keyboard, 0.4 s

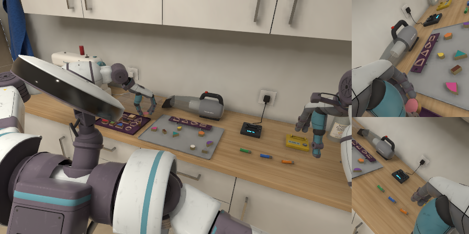R 437 389 596, 0 100 0, 16 0 99, 119, tips 21 -14 152, 30 130 154, 6 130 155. L -148 556 1078, 1 100 1, -90 1 -43, 27, tips 22 -34 153, 34 -82 154, 9 -81 154. Base. Camera 623, 1 48 88, 100 -3 0

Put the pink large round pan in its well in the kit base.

L> a98 r1 w40 e1 x14
